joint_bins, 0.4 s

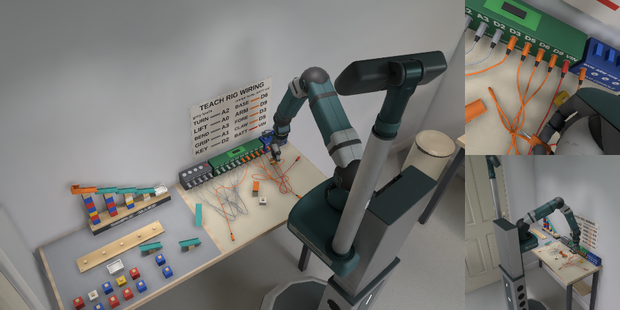R joints 20 58 97 26 9, 494 -135 106, -54 30 -78, 68 -39 -62, 0, tips 19 35 106, 19 56 107, 7 45 63. Torso joints 796. Base. Camera -348 838 1449, 53 -45 -71, -63 -77 1

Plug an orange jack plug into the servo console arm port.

140 124 136 107 199 0 128 128 128 128 128 128 128 128 128 128 128 128 128
